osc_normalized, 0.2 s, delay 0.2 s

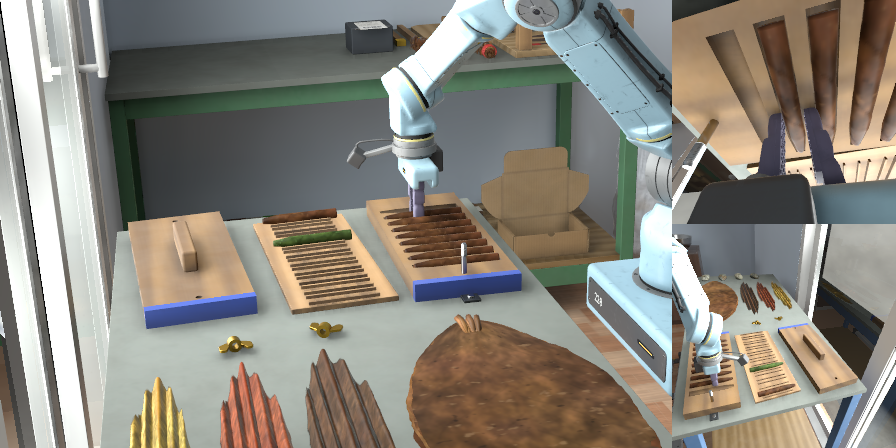R 450 -165 38, 0 0 -100, 1 100 0, 18. Camera 813 1495 627, -13 -93 -34, -99 16 -5

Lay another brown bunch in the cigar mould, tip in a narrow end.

[0.132, -0.051, 0.074, -0.004, 0.003, 0.000, 0.36]
